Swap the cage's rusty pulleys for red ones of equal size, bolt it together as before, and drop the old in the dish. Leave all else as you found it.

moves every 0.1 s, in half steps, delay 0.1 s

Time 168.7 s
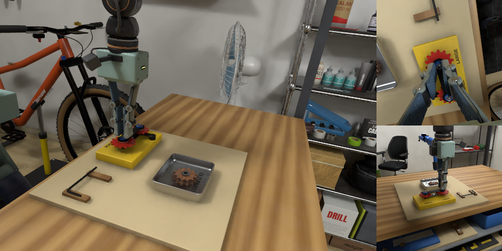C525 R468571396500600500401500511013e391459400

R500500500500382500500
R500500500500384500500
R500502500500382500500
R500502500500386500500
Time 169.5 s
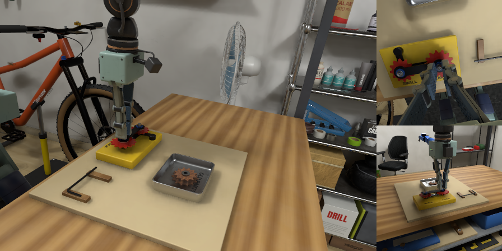C525 R468572396500600500481500402012e390461391

R500502500500522500500
R500502500500552498500
R500502500500582500500
R500502500500606500500
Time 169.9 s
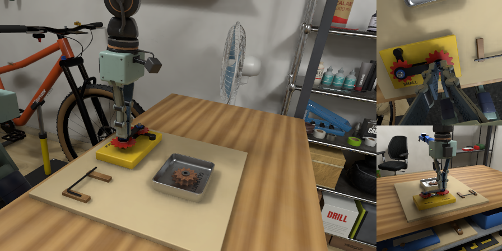C525 R468572396500600500467500406006e390461392

R500502500500616500500
R500502500500618500500
R500502500500616498500e503494532
R500502500500618498500
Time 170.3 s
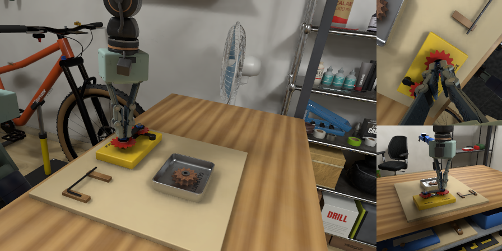C525 R468572396500600500407500462006e391460397

R500502500500618500500
R500502500500618500500
R500502500500618500500
R502502500500618500500
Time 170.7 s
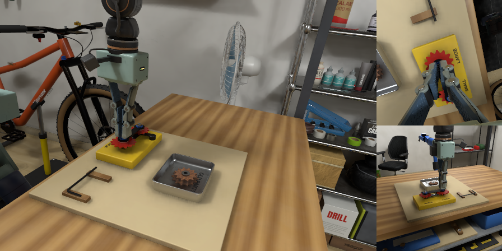C525 R468572396500600500412500548006e391459403

R502502500500618500500
R502502500500616500500
R502502500500618500500
R502502500500618498500
